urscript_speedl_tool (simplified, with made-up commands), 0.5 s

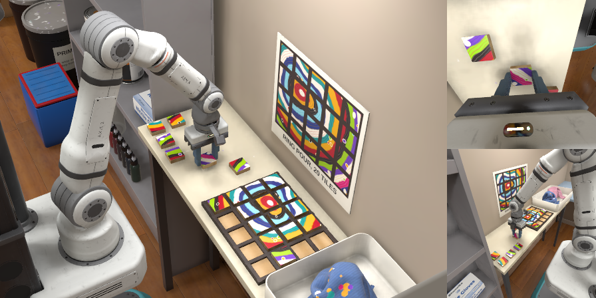R -52 1234 1308, -2 100 4, -87 0 -49, 43. Camera 2057, 0 68 74, 100 0 0

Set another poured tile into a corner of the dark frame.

speedl(in_tool([0.063, 0.010, -0.074, -0.03, 0.01, -0.54]), a=5)
rq_move(174)
